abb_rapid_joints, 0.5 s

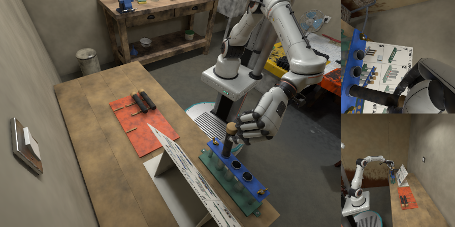R joints -50 23 82 -75 65 8, 640 387 273, 40 -58 -71, 82 58 -1, 12, tips 24 42 176, 24 87 178, 10 64 89, -15 61 79, -31 60 72. Torso joints 466. Base. Camera 1067 513 782, -47 -48 -74, -74 68 3
MoveAbsJ [-49.8,23.2,81.8,-75.4,64.7,7.6], vmax, fine, tool0;
g_MoveTo 12.2;
Set_thumb [23.9,42.1,176.3];
Set_index [24.1,87.2,177.9];
Set_middle [9.6,64.1,88.8];
Set_ring [-14.5,61.2,79.3];
Set_little [-31.4,59.9,71.8];
Set_torso [465.7];
Set_base [0.0,0.0,0.0];

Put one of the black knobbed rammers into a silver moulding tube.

MoveAbsJ [-52.7,25.5,81.6,-82.7,69.0,9.3], vmax, fine, tool0;
g_MoveTo 0.0;
Set_thumb [27.7,74.2,165.2];
Set_index [27.8,55.3,164.7];
Set_middle [9.6,64.2,88.9];
Set_ring [-14.8,61.6,79.2];
Set_little [-30.8,59.9,71.7];
